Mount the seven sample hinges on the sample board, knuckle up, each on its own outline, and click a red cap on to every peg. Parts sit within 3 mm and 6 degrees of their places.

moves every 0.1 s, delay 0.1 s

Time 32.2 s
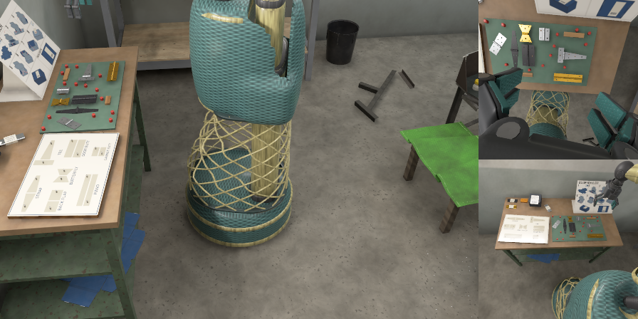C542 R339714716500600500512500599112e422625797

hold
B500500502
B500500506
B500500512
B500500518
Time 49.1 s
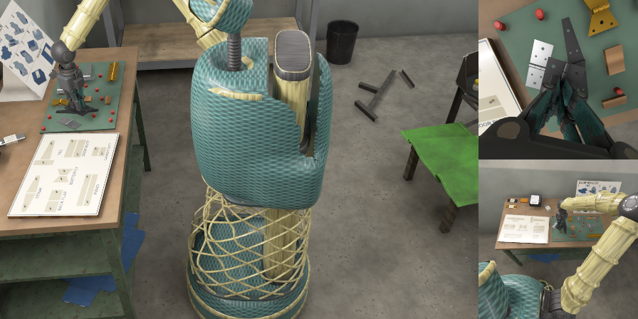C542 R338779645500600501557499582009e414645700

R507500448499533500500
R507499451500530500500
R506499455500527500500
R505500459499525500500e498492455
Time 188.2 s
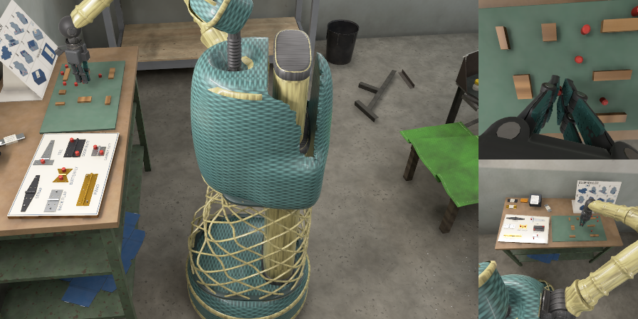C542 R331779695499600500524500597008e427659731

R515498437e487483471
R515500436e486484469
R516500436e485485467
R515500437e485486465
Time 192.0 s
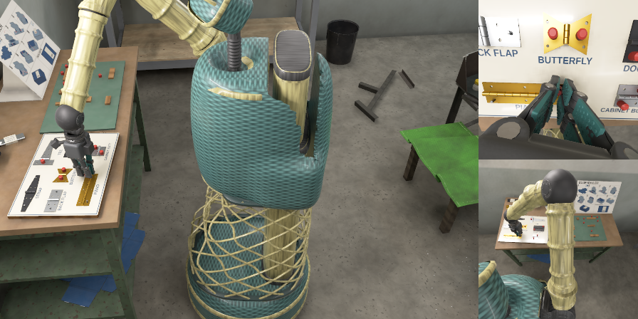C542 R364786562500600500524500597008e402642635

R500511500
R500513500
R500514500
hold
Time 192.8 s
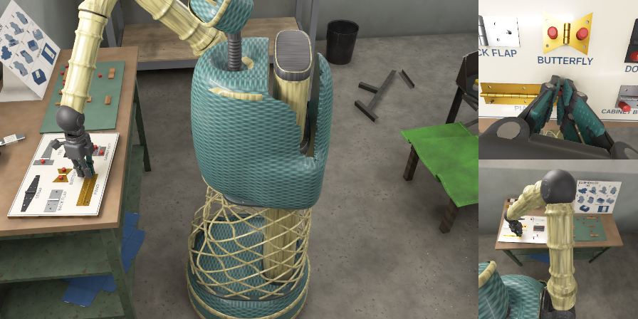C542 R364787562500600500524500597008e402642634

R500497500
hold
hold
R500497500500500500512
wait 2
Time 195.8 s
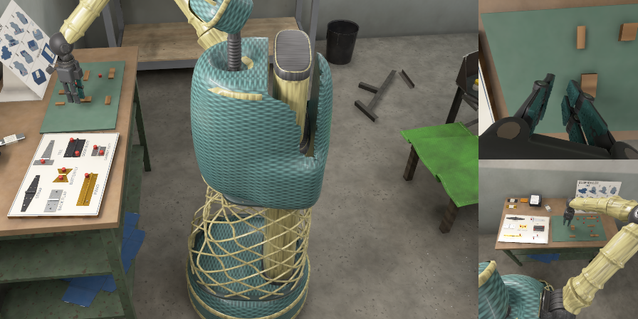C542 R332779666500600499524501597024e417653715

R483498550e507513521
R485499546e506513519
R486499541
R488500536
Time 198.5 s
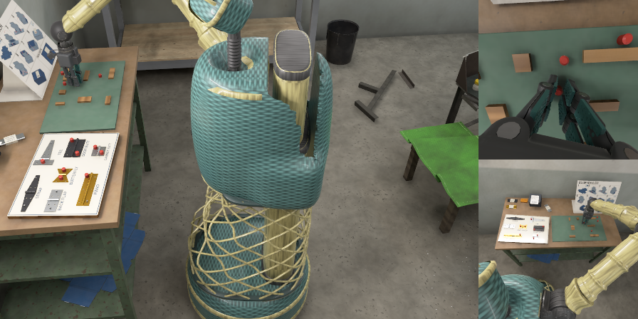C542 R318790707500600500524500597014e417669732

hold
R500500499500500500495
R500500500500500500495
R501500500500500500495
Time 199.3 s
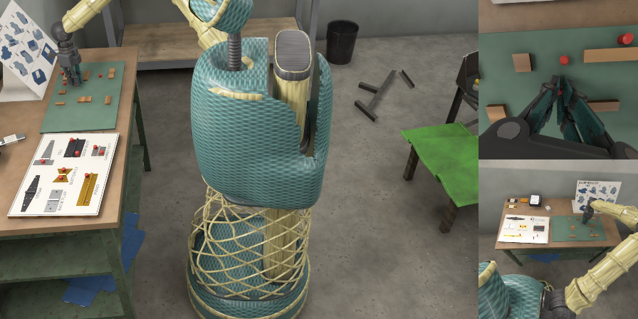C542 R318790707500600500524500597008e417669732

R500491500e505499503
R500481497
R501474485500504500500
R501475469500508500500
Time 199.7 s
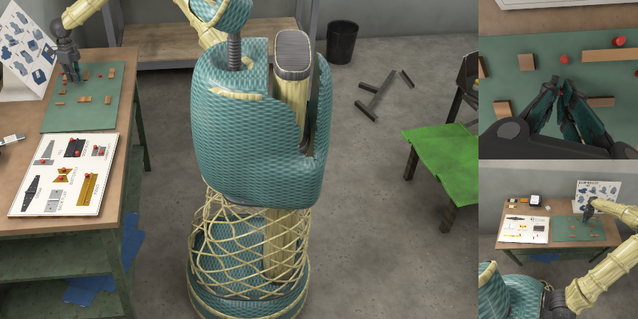C542 R318785706500600500525500597008e419668732

R501483453501513500500e492479474
R501493442500516500500e485480466
R501498437500517500500e482480460
R501499436500517500500e482482458
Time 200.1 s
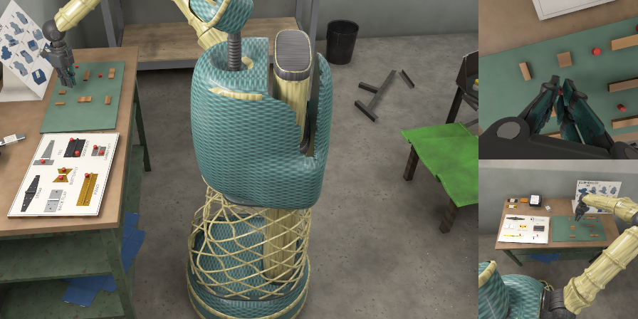C542 R319779685500600500544500590008e416659721

R502500436499517500500e482484456
R501500437499517500500e483485454
R501500437499517500500e484486453
R502500438500517500500e485488452
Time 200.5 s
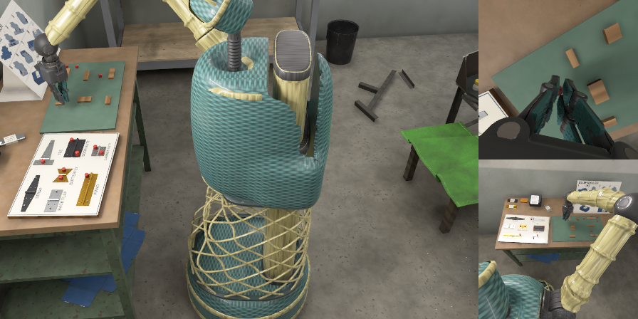C542 R319779657500600501566500575008e408651700

R502500441500516500500
R501500445499515500500
R500500450499513500500e491495460
R501500455500512500500e493497464
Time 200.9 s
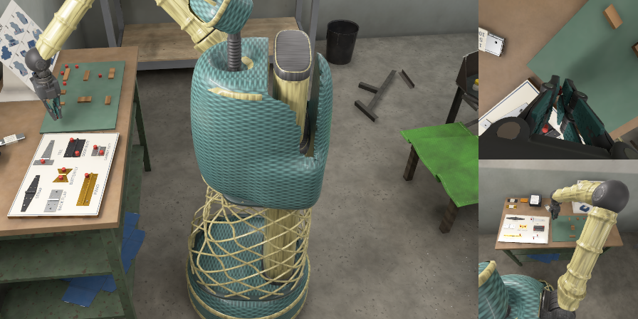C542 R320779632500600500582500557008e402646679

R501500460500511500500
R501500463499510500500
R501501468499508500500
R501503474500507500500
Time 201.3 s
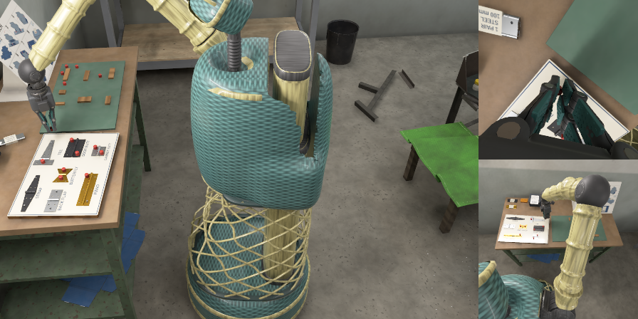C542 R320779614500600500590499543008e400645663

R500505480500505501500e496502484
R500506485
R500507492
R500507497
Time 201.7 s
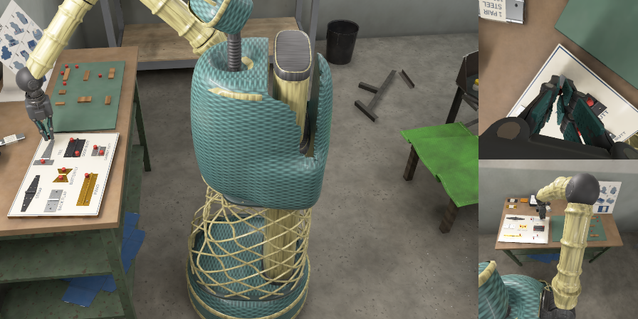C542 R320781606500600500593500538008e398645655

hold
R501501500
hold
R500500500
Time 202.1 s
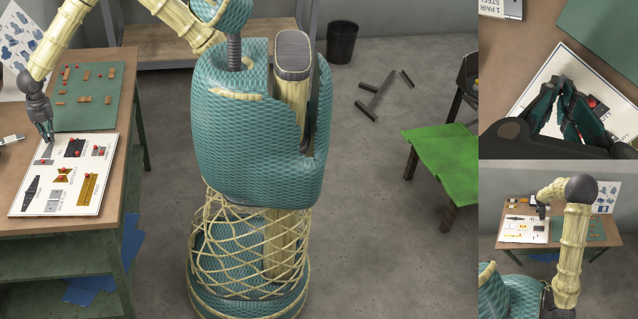C542 R320783606500600500592500538008e397646654

hold
hold
R500500501
hold
hold
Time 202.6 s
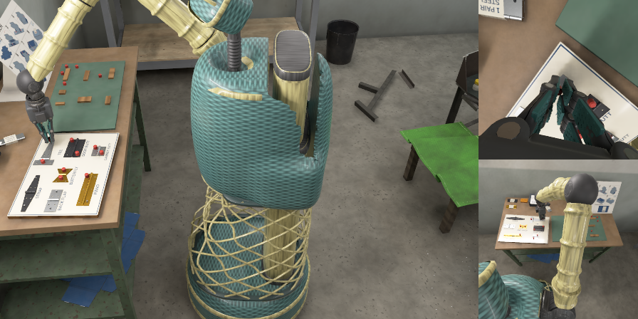C542 R320783606500600500592500538008e397646654

hold
R500502500
R500505500
R500507499
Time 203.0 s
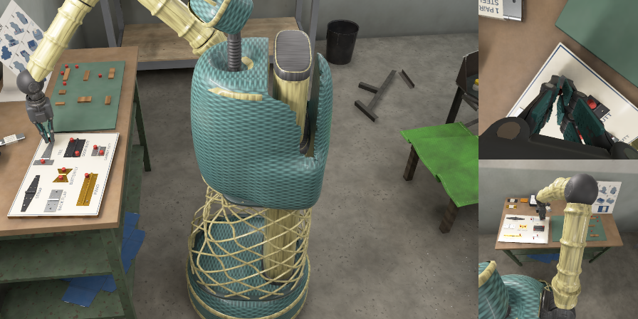C542 R320784606500600500592500538008e397646654

R501507499
R501504500
hold
hold
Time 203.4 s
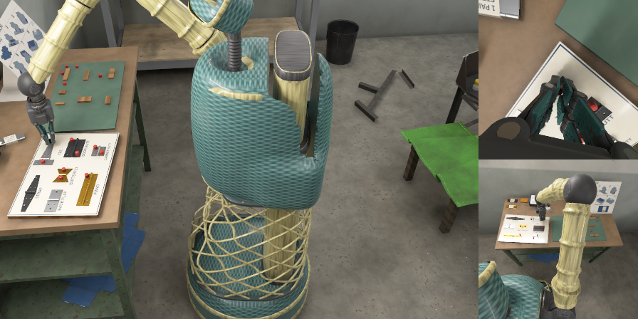C542 R320786606500600500592500538008e396647653

hold
hold
hold
R500505500
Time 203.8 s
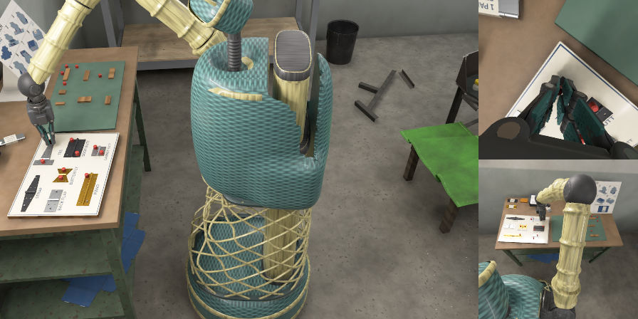C542 R320786606500600500592500538008e396648653

R500509500
R500511499
R500513499
R500514499
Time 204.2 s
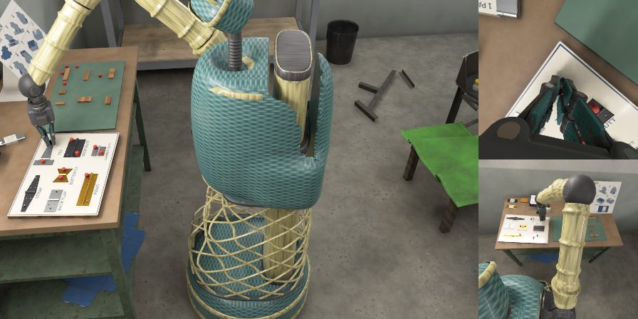C542 R320787606499600500593501538008e395648653

hold
R500509500
R500504500
R500501499
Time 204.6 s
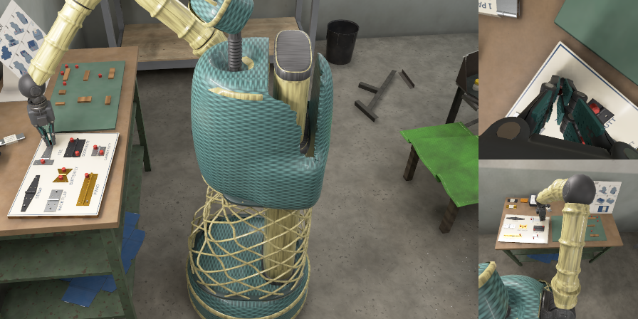C542 R320787606499600500592500538008e395648652

R500498499
hold
R500497499
Re499501505
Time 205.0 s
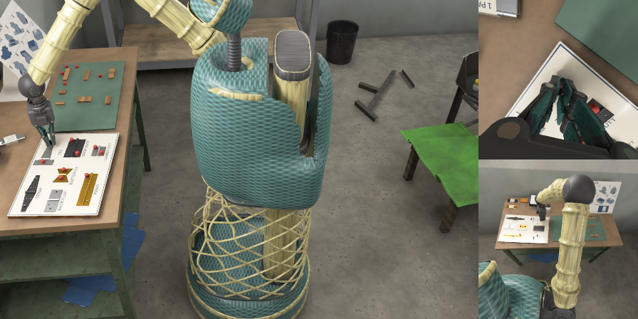C542 R320787606500600500592500538008e396648652

hold
hold
R500497499500500500512
hold
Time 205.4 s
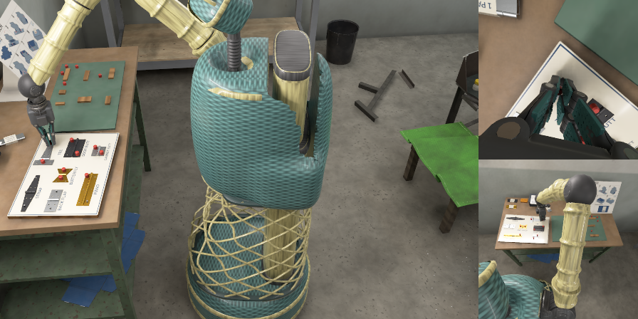C542 R320787606500600500592500538008e395648653

hold
hold
hold
hold
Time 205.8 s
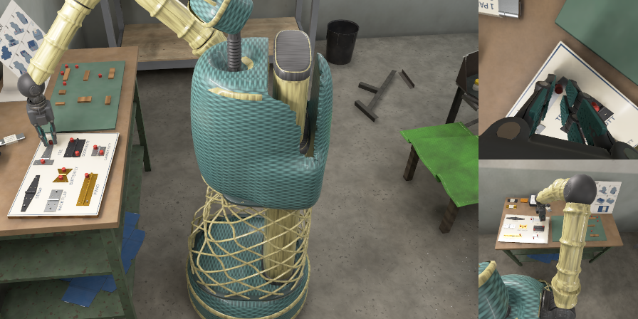C542 R320786606500600500592500538020e395648653

hold
R500492502500500500504
R499484506
R497483521
R495487537
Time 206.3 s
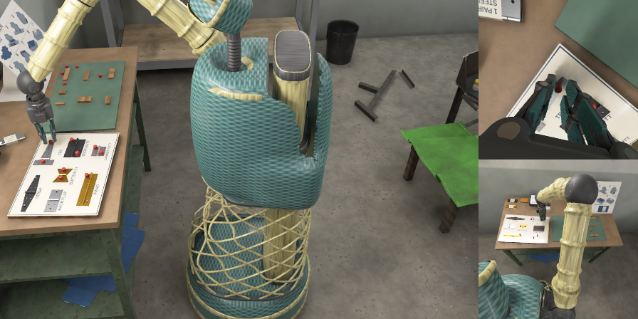C542 R320783607500600500592500538020e397646655

R493493551e506499538
R492498559e505503543
R491500562e505505541
R490500562e506506539
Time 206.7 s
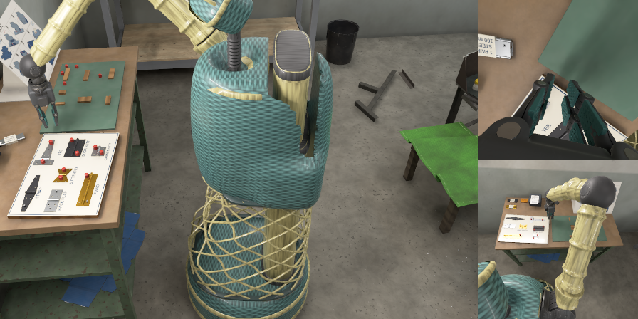C542 R317779628500600500592500538024e400645670

R491499562e507507538
R492500562e507508537
R491499561e507509535
R491499560e507510533
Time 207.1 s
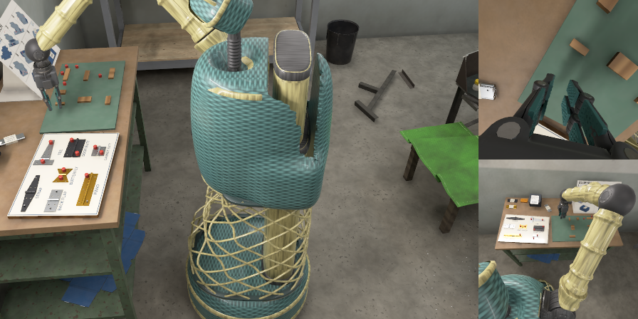C542 R313779655500600500592500538024e403649688

R492500557e507510530
R493500553e506510527
R493499548e506510524
R493499544e505510521
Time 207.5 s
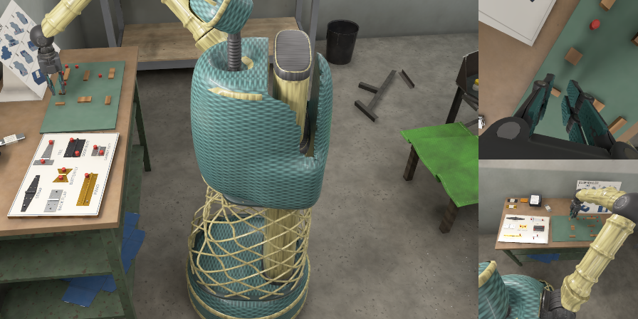C542 R309779681500600500592500538024e406653702

R494499539e504509518
R495500534
R496501530
R496501526
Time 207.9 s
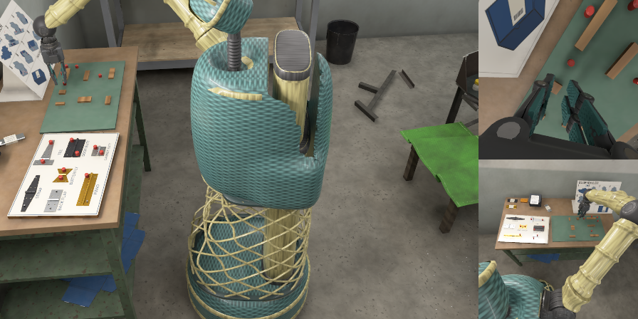C542 R307779699500600500592500538024e408658711

R498503520
R498504515500500500500
R499505507
R500506502
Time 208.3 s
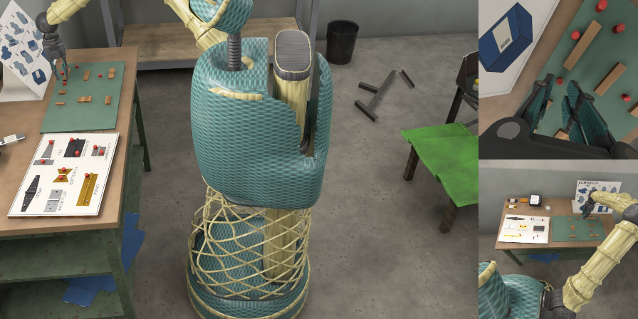C542 R306781708500600500592500538024e408661714

R500504499
Re500502502
hold
hold
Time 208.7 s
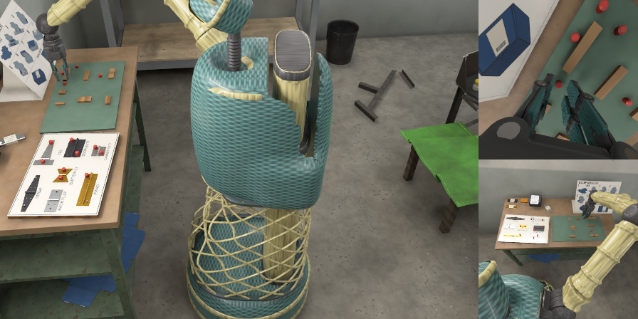C542 R305782709500600500592500538024e408662715

R501506500500500500496
R501513500
R501516501
R500514500500500500494
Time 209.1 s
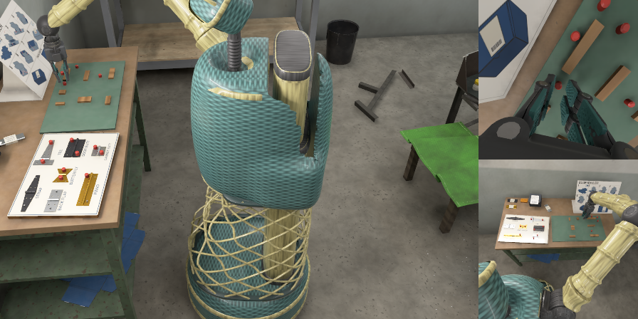C542 R306785709500600500592500538020e407663715

R500508499
R500504499
hold
hold
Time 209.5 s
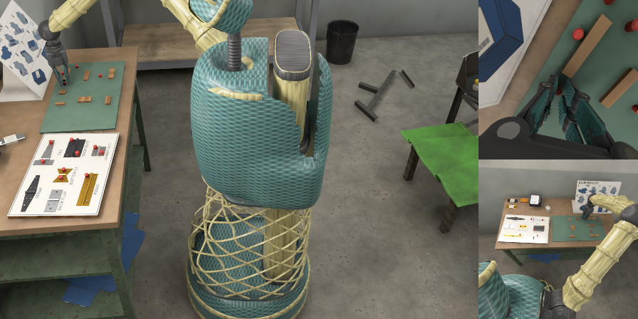C542 R306790709500600500592500538014e405665715

R500499500500500500495
hold
R500500499
R500500499500500500495
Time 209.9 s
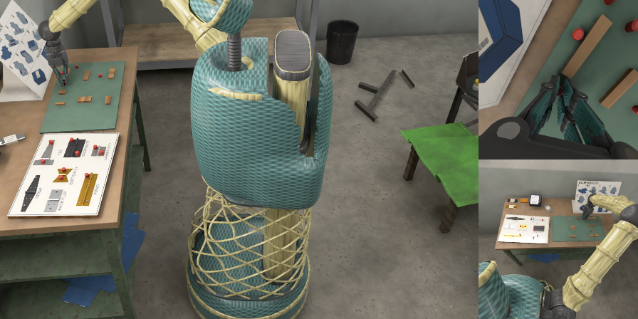C542 R306790709500600500592500538010e405665715

R501500499500500500495
R501500500500500500495
hold
hold
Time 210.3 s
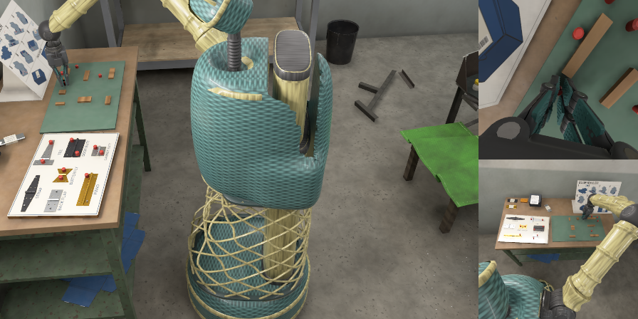C542 R306790709500600500592500538009e405665715

hold
R500491499
R500481497e507492501
R503474485500499500500e509486496
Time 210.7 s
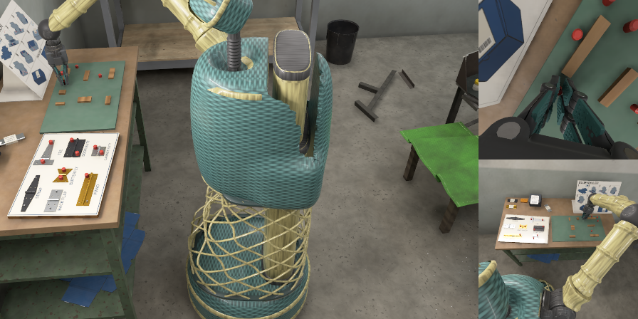C542 R306788709500600500592500538008e405664715

R507474471500497500500e509481489
R510482455501494500500e505480482
R512491443501493500500e500482478
R513498439500492500500e497485476
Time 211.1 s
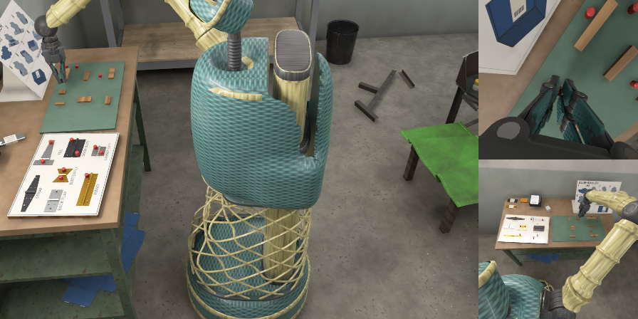C542 R309779694500600501590500544008e409657711

R514500438499492500500e496487475
R514500438499492499500e495489475
R514500438499492499500e494490474
R514500438500492500500e494491472
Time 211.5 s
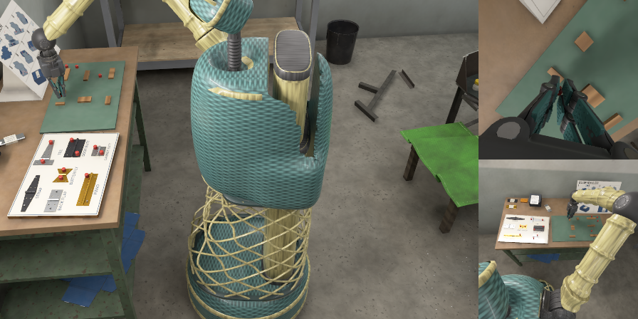C542 R315778667500600501584500554008e407651699

R514500438500492500500
R514499438499492500500
R513500438499492500500e492494470
R513500439499492500500e492496470
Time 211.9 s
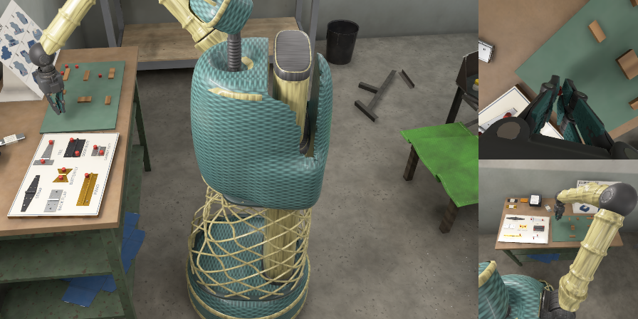C542 R321779640500600501577500564008e405646685

R514500439499492500500e492497468
R514500438499492500500e492498467
R514500438500492500500e492499466
R514500439500492499500
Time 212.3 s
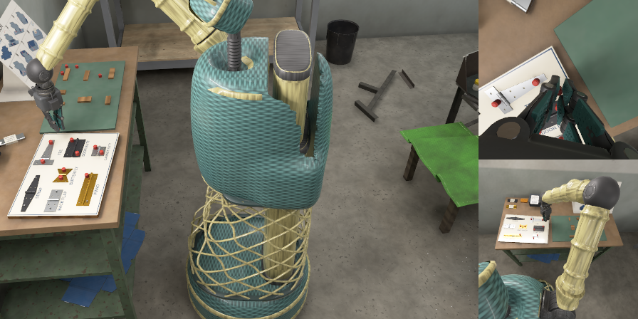C542 R327779613499600500568500573008e401644670

R513500439499492499500
R513500439499492500500e494503465
R513500440499492500500e494504465
R513500443499492500500e495504466
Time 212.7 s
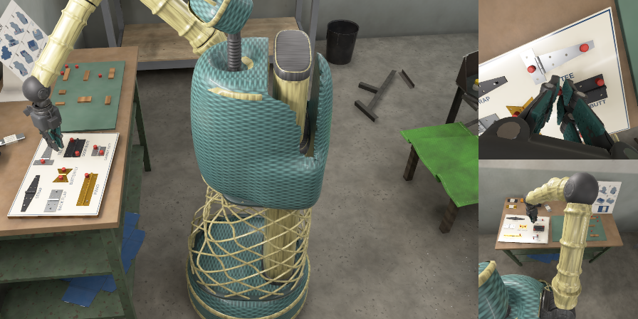C542 R333779586500600501559499581008e398645653

R512500447499493500500e496505468
R510500452500494500500e497506471
R510500456500494500500e497506473
R509501460499495500500e497506476
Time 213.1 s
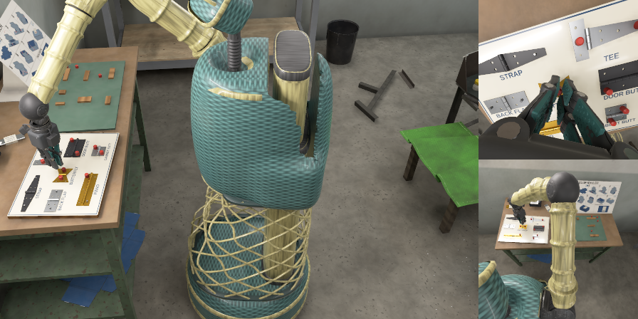C542 R338779563500600501550499587008e397647638

R508501465499495500500e498506479
R507501470499496500500e498506481
R506502475500497500500e498505483
R505505480
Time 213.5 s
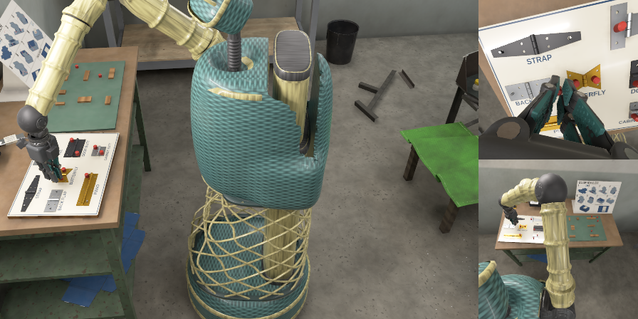C542 R341779548500600500544500590008e396649628

R503507486
R502508493
R500507498
R500505500
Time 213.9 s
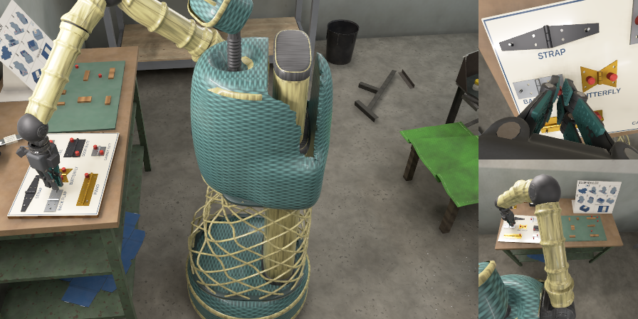C542 R343782543500600501543499590008e395651623

hold
hold
hold
R500502500
R500505500
